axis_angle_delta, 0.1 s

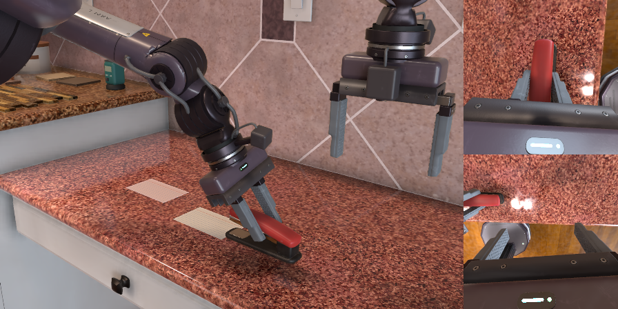R 466 -432 237, 0 0 -100, 0 -100 0, 110. L 504 -247 73, 20 -43 -88, -94 16 -29, 33. Camera -119 -594 429, 79 52 -32, 55 -83 1

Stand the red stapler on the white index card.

right position: 0.0 0.1 0.0; rotation: -0.78 -0.61 -0.13 0.1
left position: 1.7 3.6 1.9; rotation: -0.23 0.97 -0.02 0.1; gripper: 2.3
